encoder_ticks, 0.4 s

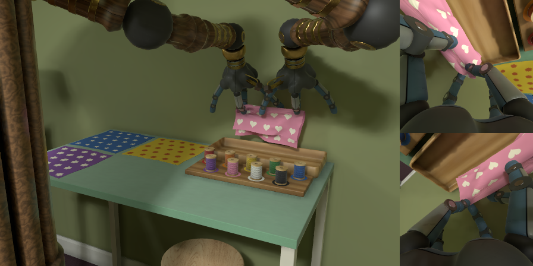R joints 55 69 -93 92 51 -67 31, 838 -339 972, 46 0 -89, 87 19 45, 0, tips 0 0 176, 116 0 177, 0 19 177, -116 0 177. L joints -65 67 82 68 -65 -60 9, 840 -151 961, 46 0 -89, -87 -19 -45, 0, tips 0 9 179, 129 0 171, 0 -10 180, -116 0 177. Torso joints 437. Base. Camera -404 -599 1232, 86 43 -27, 45 -89 0
2674,2838,992,3097,2630,1288,2403,0,0,0,176,116,0,177,0,19,177,-116,0,177,1306,2811,2983,2818,1312,1360,2152,0,0,9,179,129,0,171,0,-10,180,-116,0,177,437,0,0,2048

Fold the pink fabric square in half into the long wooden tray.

2659,2823,996,3038,2613,1332,2373,0,0,10,169,116,0,177,0,1,167,-116,0,177,1350,2801,2959,2724,1295,1406,2209,0,0,-7,169,130,0,170,0,14,164,-116,0,177,437,0,0,2048
